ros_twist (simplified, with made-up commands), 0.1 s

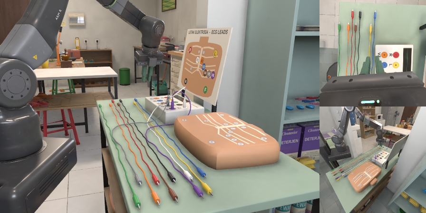R 598 -278 152, 28 17 -95, 51 -86 0, 14. Camera -551 -449 342, 96 9 -26, 10 -100 0

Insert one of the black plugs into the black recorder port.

twist: {linear: {x: 0.153, y: 0.194, z: -0.038}, angular: {x: 0.65, y: -1.11, z: -0.14}}
gripper: {position: 0.014}
